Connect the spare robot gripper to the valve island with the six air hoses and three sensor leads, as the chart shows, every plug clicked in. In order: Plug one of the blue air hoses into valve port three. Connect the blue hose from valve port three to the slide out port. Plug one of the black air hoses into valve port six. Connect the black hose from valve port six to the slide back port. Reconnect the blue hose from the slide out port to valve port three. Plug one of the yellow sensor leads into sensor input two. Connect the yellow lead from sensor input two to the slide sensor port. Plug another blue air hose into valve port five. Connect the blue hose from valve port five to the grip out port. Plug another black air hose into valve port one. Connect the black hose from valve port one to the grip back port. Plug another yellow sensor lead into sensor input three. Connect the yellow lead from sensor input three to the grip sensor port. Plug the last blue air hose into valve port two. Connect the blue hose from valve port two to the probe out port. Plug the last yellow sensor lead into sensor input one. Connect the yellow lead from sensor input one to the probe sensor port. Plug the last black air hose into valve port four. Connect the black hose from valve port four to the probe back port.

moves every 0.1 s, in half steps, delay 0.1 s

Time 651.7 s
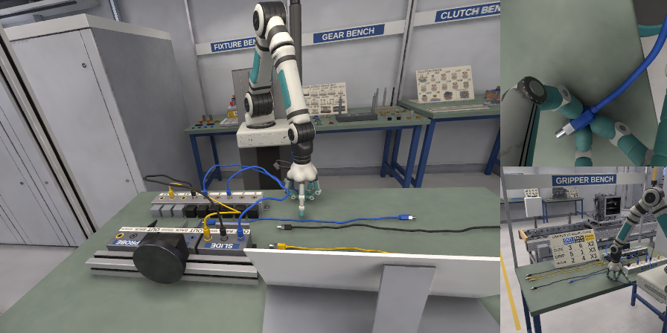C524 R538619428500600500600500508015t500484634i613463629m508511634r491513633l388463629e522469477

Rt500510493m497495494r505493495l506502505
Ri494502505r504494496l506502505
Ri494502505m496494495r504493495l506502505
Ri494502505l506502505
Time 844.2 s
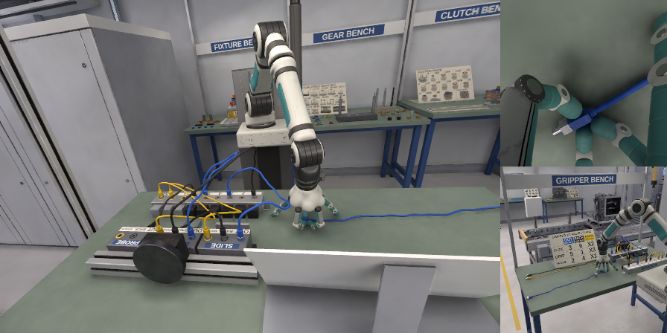C524 R533620394502599515490515402017t500483632i599468640m509514632r491513632l397467638e519486457

Rt500496500
Rt500498500i501499499
hold
R496498502
R496500502
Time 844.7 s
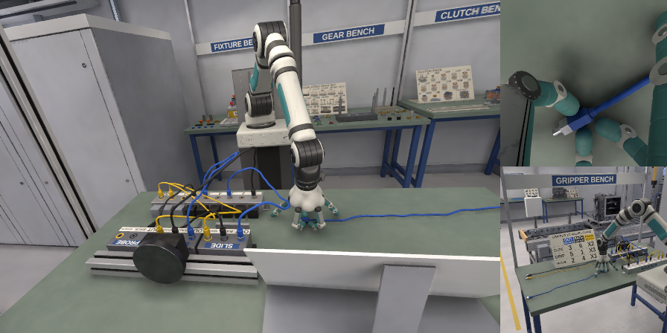C524 R533620394502599515490515402025t500479632i600467640m512517632r489516632l397467638e519485457

R496500502
Ri500501501
Rt500502500i513496490m500499501r500499501l490497491
Rt500505500m498497501r502497501
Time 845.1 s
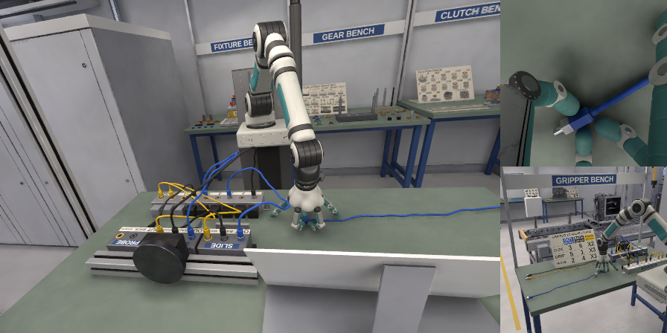C524 R533620394502599514490515402024t500480632i603467638m512516632r489516632l396466637e519486456

Rm498497501
Rt500505500m498496500r502496500
Rt500505500m497496500r503496500
Rt500500499m501500500r500499500
Rt500503497i500500499m499498498r501498498l497499497
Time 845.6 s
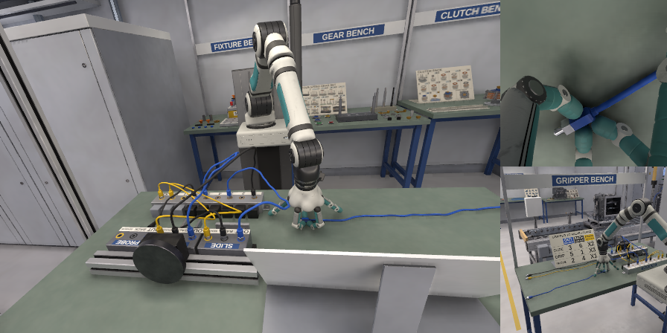C524 R533620394502599514490515402015t500484633i611464631m509513633r491512633l391465633e519485457

Rt500506495i497501502m497496496r503496496l501500500
Rt500508494i494502505m496494495r504494495l504501503
Rt500507495i495502504l505501504
Ri496501503l503501502
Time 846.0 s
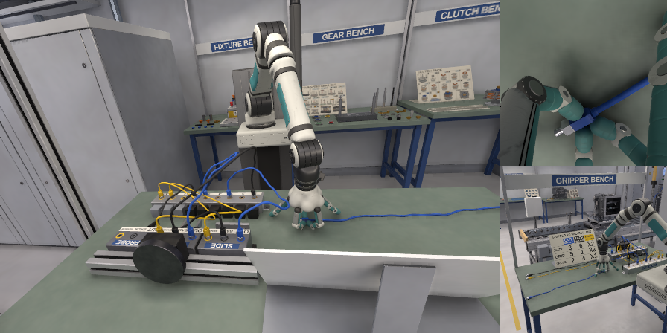C524 R533620394502599515490515402013t500485631i603467638m508512631r492512632l397467638e519486456

Rm497495497l502501501
Ri499500500
R499498502t500508494m497494496r504493495
R500492503t500510493m497493495r504492494l499500500
